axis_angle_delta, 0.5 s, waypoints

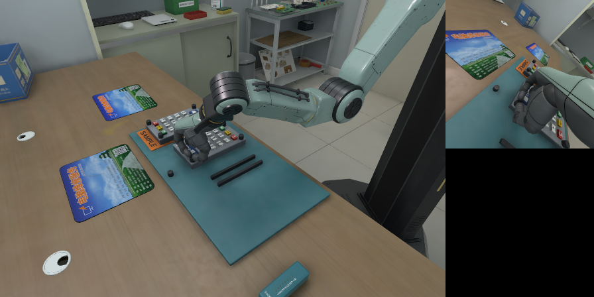R 696 128 39, 0 1 -100, 61 -79 0, 0, tips 21 42 129, 26 69 131, 8 54 78, -13 51 69. Base. Camera 656 705 522, -6 -78 -62, -100 9 -2

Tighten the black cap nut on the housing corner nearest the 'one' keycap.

position: 0.0 0.2 -0.1; rotation: -0.01 0.00 -1.00 32.0; gripper: 0.0; thumb: 0.4 1.4 -0.7; index: 0.1 -1.3 -0.8; middle: 0.0 0.0 0.0; ring: -0.1 0.1 -0.1
base: 0.0 0.0 0.0
